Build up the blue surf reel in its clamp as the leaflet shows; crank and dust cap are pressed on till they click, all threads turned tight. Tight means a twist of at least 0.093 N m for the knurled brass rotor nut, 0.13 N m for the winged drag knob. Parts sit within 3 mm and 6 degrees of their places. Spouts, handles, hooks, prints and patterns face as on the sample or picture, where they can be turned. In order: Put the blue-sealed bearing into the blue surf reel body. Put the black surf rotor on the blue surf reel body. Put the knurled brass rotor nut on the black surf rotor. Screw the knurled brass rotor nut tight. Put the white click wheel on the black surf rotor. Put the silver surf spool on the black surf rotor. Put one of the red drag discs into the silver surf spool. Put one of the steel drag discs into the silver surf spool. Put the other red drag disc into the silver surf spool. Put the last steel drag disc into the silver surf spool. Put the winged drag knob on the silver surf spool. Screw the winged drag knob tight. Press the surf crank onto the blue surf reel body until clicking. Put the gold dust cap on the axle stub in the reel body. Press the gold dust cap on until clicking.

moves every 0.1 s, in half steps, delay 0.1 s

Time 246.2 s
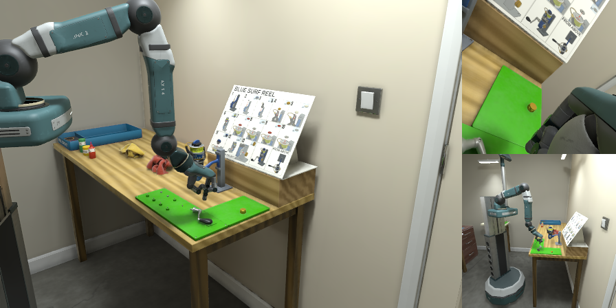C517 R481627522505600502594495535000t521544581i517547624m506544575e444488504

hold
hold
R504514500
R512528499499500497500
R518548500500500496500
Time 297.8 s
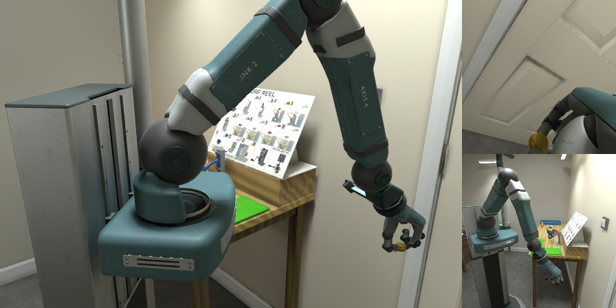C517 R599618429500600500597500525008t517530607i518562608m507545563e536486410

E657483
E654483
E641485
E618487
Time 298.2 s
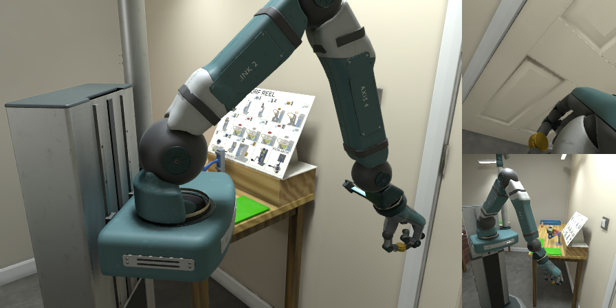C517 R599618429500600500597500525008t517530607i518562608m507545563e536486410

E587490
E552494
hold
hold
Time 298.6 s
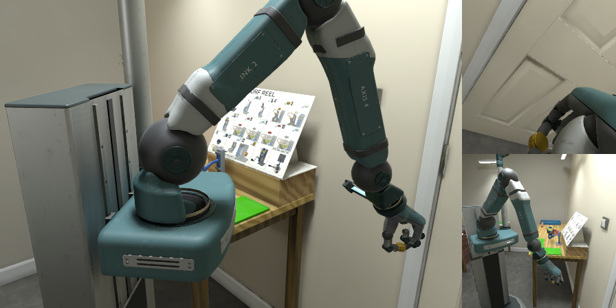C517 R599618429500600500597500525008t517530607i518562608m507545563e536486410

hold
hold
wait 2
R492498508502500500500t500504498i502492496
R483498521506502500500t500507496i502490494
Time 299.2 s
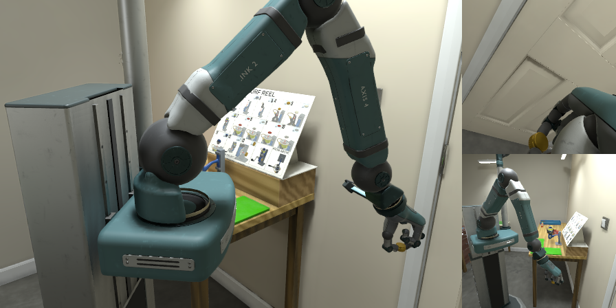C517 R599619429500600500597500525008t517530607i518562608m507545563e536486410

R465496541510502500500t500508496i502489494
R450494559514502502500t501509496i502488494
R438492574518502501500
R432492580520500501500
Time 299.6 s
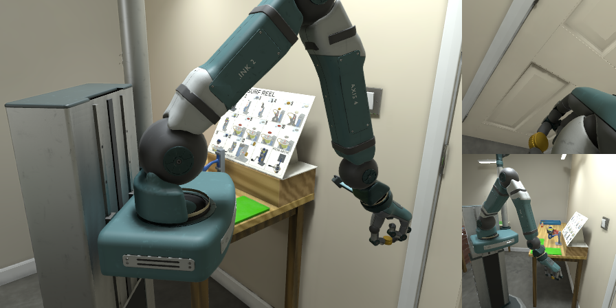C517 R593618437500600506597499523008t517530607i518562607m507545563e533485413

R430494584520500501500
R430496584522500501500
R428496584524498501500
R426498584524498503500
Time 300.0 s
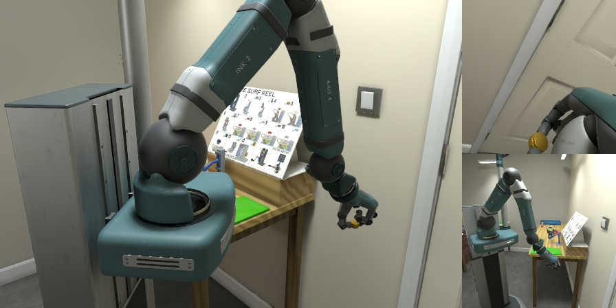C517 R579616455499598521597496523008t517530607i518562608m507545563e528483421

R424500582526496503500
R424500582526496501500
R422502582528494503500
R422504580530494503500
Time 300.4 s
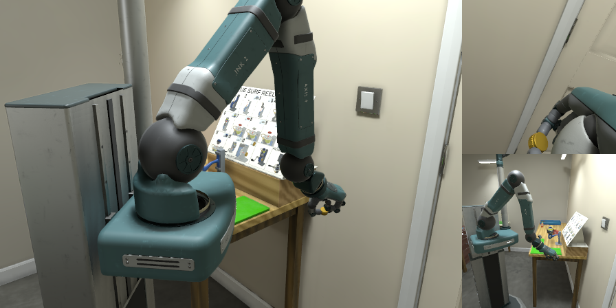C517 R563616472498593538597493524008t517530607i518562608m507545563e523484431

R422506580532494503500
R422508578534494505500
R420510578536492505500
R420510576536490507500
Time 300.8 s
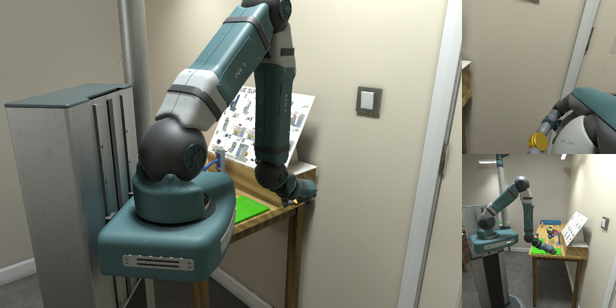C517 R547616489493582557596490526008t517530607i518562608m507545563e520490443

R420512576536490509500
R420512576536490511500
R420512576536488513500
R422512576534488515500
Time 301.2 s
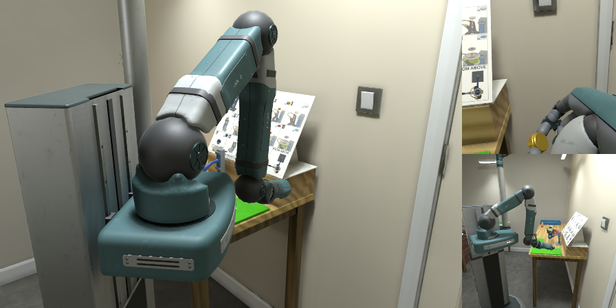C517 R531618506484563576595488529008t517530607i518562608m507545563e514502458

R424512576532486515500
R426512580531486517500
R428512582527486517500
R430512582525486517500
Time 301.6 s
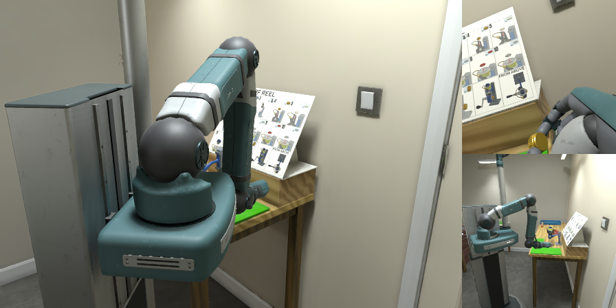C517 R515620523471541586593491536008t517530607i518562608m507545563e505515470

R432512582520486515500
R434514584518486515500
R434514586516486516500
R436514586514486516500
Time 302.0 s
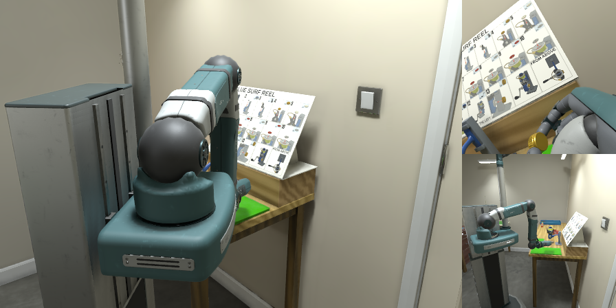C517 R500622541458523588590496544008t517530607i518562608m507545563e495526476

R442510582512488514500
R450510571510490512500
R463508551508494510500
R479504531504496506500
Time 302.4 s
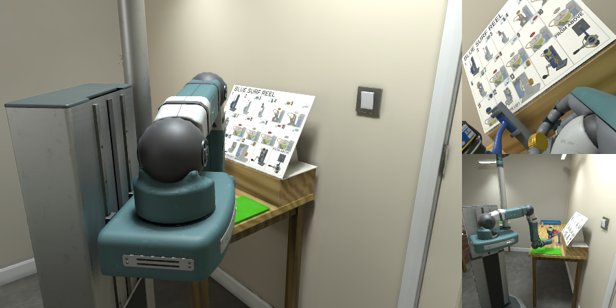C517 R486624558448509585585500552008t517530607i518562608m507545563e487536480

R492500514
hold
hold
hold
R500500500
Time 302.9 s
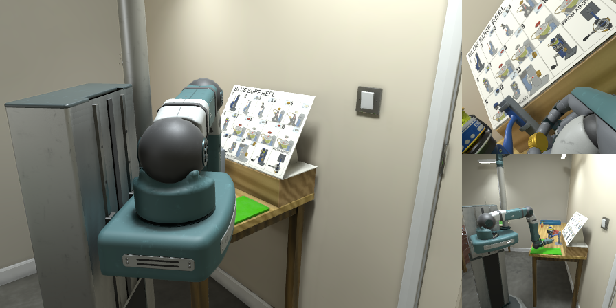C517 R483624562446506584584502554008t517530607i518562608m507545563e485538480

R496502506
R490504514500498500500
R483506527500496500500
R473506541500496500500
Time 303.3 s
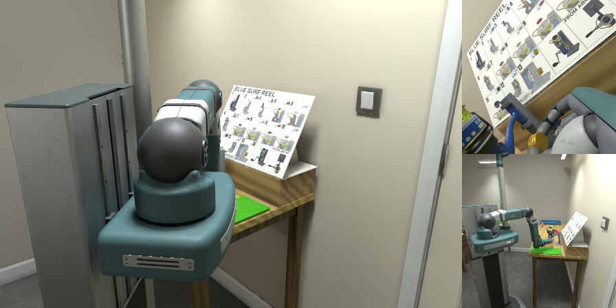C517 R482625564446506584584502554008t517530607i518562608m507545563e485539480

R471508545500494500500
R473506539
R481504527500496500500
R487500518
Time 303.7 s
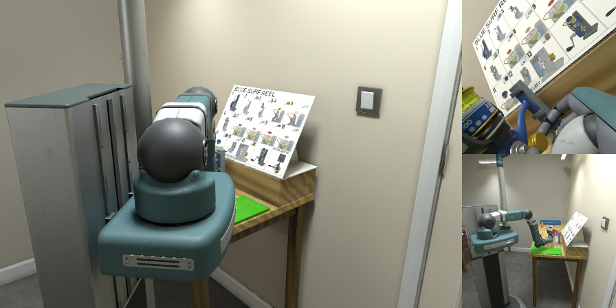C517 R477626572443506582582502557008t517530607i518562608m507545563e482544481

R488500512498498500500
R490500510
R494500506
R498500502
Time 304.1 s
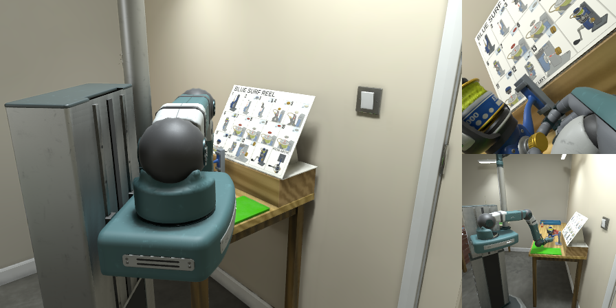C517 R474627575441506581581502559008t517530607i518562608m507545563e480545481

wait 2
R498500502
hold
R498500504500500500500
R498500504
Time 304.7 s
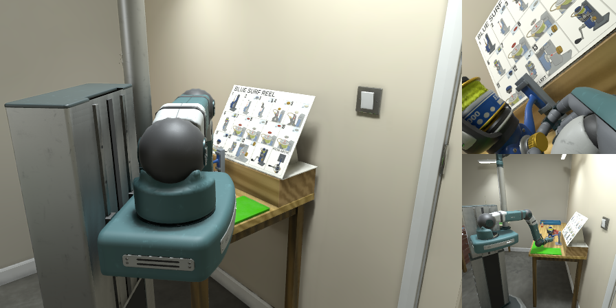C517 R473627576441506581581502559008t517530607i518562608m507545563e480545481

R498500502
hold
hold
Rt500505498i501494497
Rt500499500i500499500
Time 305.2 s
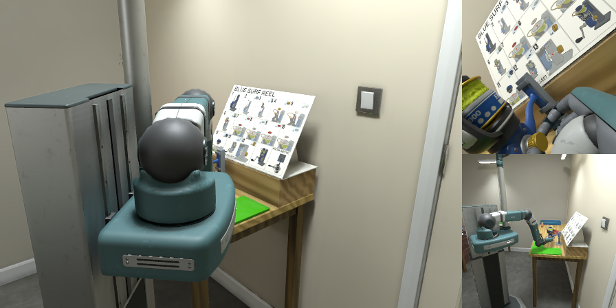C517 R473627576441506581581502559008t517530607i518562608m507545563e480545481

Rt500498500i500502500
Rt500495501i500504500
Ri500504499
Rt500497500i500503500
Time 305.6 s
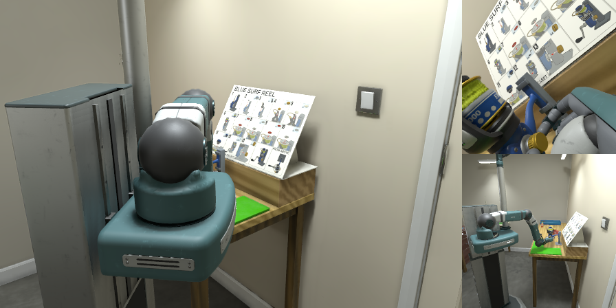C517 R473627576441506581581502559011t517528607i518564608m507545563e480545481

Rt499500499i499502500m500499505
Rm500498507
R502500496t500501499m500498508
R508500488m500500506
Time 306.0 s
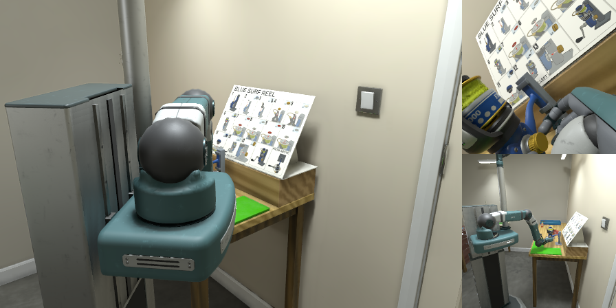C517 R473627576441506581581502559014t517526607i517567608m507544567e480545481

R513498482500502500500m499501504
R515498482502502500500
R512498486502502500500m500500502
Rm500500501
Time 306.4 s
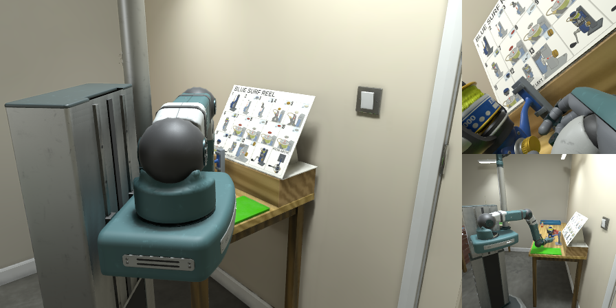C517 R476626573442506581582502558014t517526606i517567608m506544573e481544481

hold
Rt501505500i501495500
hold
Rt500504500
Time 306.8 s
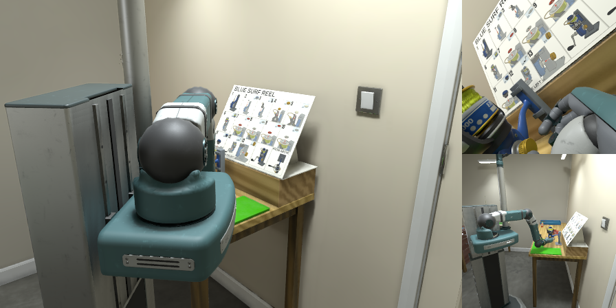C517 R476626572443506582582502557013t517527606i517566608m506543574e482544481

Rt500502500i500495500
Ri500495500
Rt500502500i500495500
Rt500503500i501495500
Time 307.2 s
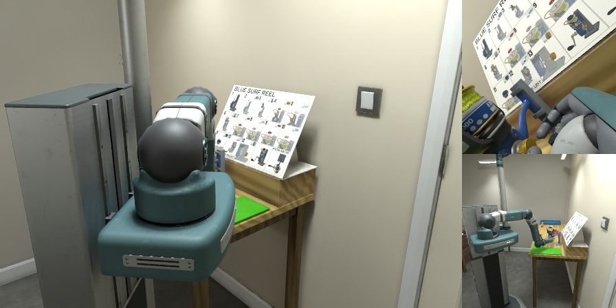C517 R476626573443506582582502557005t518532606i518560608m506543574e482544481

Rt500504500i501495500
Ri501495500
Rt500503500i500495500
Rt500503500
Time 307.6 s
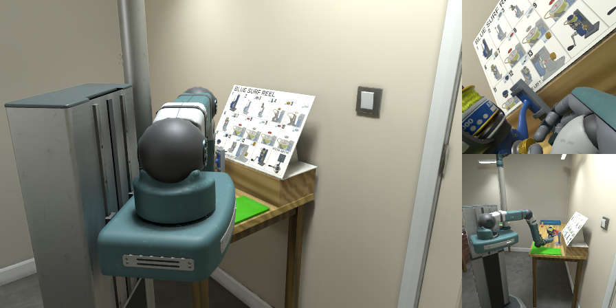C517 R476626573443506582582502557000t518535606i519554608m506543574e482544481

Rt500503500
Rt500503500
Rt500504500
Rt500505500
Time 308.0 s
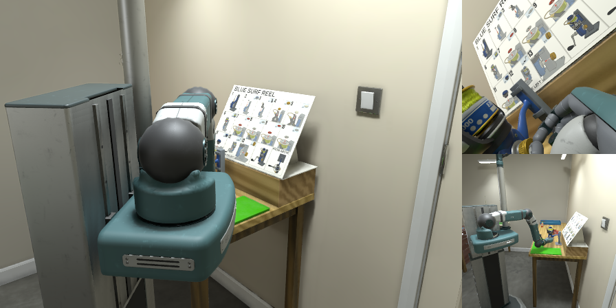C517 R476626573443506582582502557000t518538607i519552608m506543574e482544481

Rt500502498i501497498
Rt500503497i501495497m500500497
Rt500501498i501497498
R498500502m500500497
R494500506m500500497
